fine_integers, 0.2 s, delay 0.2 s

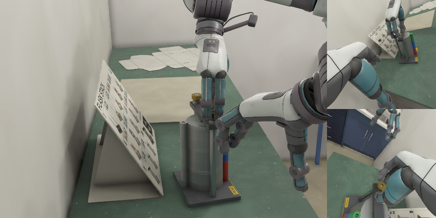R 592 213 247, 2 -1 -100, 24 97 -1, 32, tips 21 32 153, 34 84 155, 9 85 154. L 551 501 262, 3 -23 -97, -66 73 -19, 119, tips 22 14 152, 30 -130 154, 6 -130 154. Base. Camera 735 1163 620, -3 -93 -36, -100 4 -4
59151,21253,24717,3718,30942,-153,3210,2103,3188,15306,3370,8418,15462,912,8458,15430,55060,50140,26177,10821,-28700,3459,11900,2152,1361,15192,2991,-12962,15359,582,-13014,15447,0,0,0

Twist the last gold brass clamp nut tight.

59391,21261,24710,-5305,30861,-118,3211,2126,3127,15304,3370,8375,15463,911,8438,15423,55124,50143,26180,10818,-28695,3453,11900,2152,1361,15192,2991,-12960,15360,581,-13013,15447,2,-13,-3
